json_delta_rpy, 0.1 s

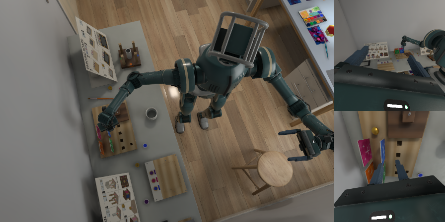R 172 -676 157, 0 -6 -100, -32 95 -6, 34. L 503 140 577, -9 -99 -7, -97 11 -24, 110. Base. Camera 561 -428 1571, -29 8 -95, 18 98 3

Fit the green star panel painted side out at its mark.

{"right": {"position": {"x": 23.7, "y": -6.1, "z": -0.9}, "rotation": {"roll": 0.9, "pitch": 0.0, "yaw": -3.2}, "grip": 0.20}}
